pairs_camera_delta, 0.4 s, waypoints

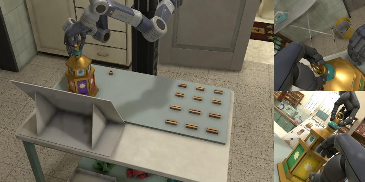R -288 -164 1525, 18 98 -7, 19 -10 -98, 50, tips 14 15 124, 21 79 125, 4 79 125, -12 80 122, -27 82 109. L -267 -197 1358, -1 78 62, 100 -1 2, 18, tips 14 -31 124, 25 -65 126, 5 -62 124, -10 -41 57, -22 -41 52. Base. Camera 1813, 1 -78 -63

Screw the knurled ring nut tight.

R: position x=+0 y=+0 z=+0 grip=+1 thumb thumb_x=+0 thumb_y=+0 thumb_z=+0 index index_x=+0 index_y=+0 index_z=+0 middle middle_x=+0 middle_y=+0 middle_z=+0 ring ring_x=+0 ring_y=+0 ring_z=+0 | L: position x=+0 y=-1 z=+1 rotation rx=+0.1 ry=-32.3 rz=-26.3 grip=+7 thumb thumb_x=+1 thumb_y=+2 thumb_z=+0 index index_x=+0 index_y=-4 index_z=+0 middle middle_x=+0 middle_y=-5 middle_z=+0 ring ring_x=+0 ring_y=+0 ring_z=+0 little little_x=+0 little_y=+0 little_z=+1 | base forward=+0 left=+0 turn_left=+0.0
